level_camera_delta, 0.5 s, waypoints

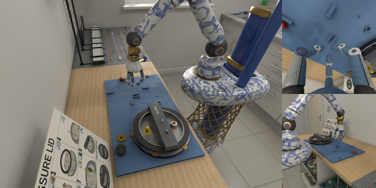R -25 533 727, 0 100 -1, 34 -1 -94, 26, tips 0 -23 145, 18 10 145, -17 10 145. Base. Camera 639, 2 64 76, 100 -3 0

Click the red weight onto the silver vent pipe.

R431528622501578501511t500496501i505503502m494503502
